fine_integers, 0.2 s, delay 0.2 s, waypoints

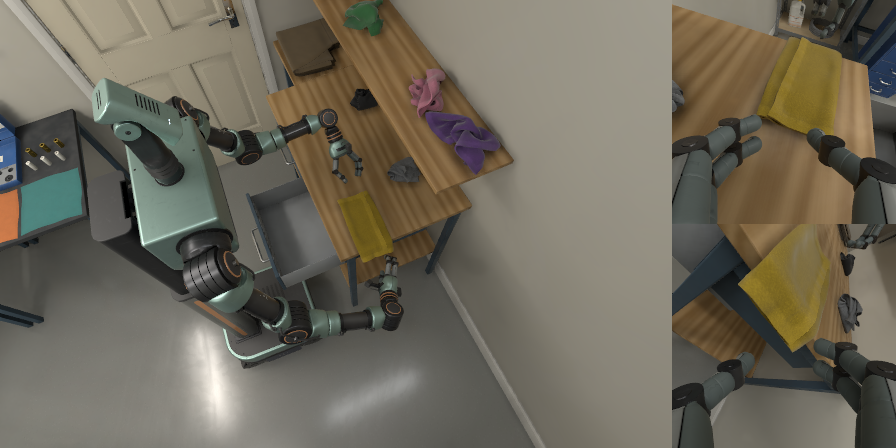R 536 -198 817, 32 81 -49, 47 31 82, 56, tips 0 -37 146, 12 36 147, -12 36 146. L 550 169 887, 10 -72 -68, -96 -25 12, 42, tips 0 31 145, 12 -29 146, -12 -29 146. Base. Camera 277 -608 2148, 10 43 -90, 93 -35 -6
53632,-19794,81699,9351,25274,15737,5571,0,-3695,14565,1151,3603,14657,-1152,3568,14639,55034,16948,88674,19761,-14570,7442,4245,0,3059,14500,1151,-2910,14629,-1152,-2881,14641,0,0,0

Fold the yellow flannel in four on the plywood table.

53561,-18295,79533,4967,24665,15794,5595,0,-3724,14568,1151,3653,14660,-1152,3604,14643,55008,16966,88756,19760,-14567,7439,4330,0,3040,14499,1151,-2972,14623,-1152,-2892,14635,4,-17,1
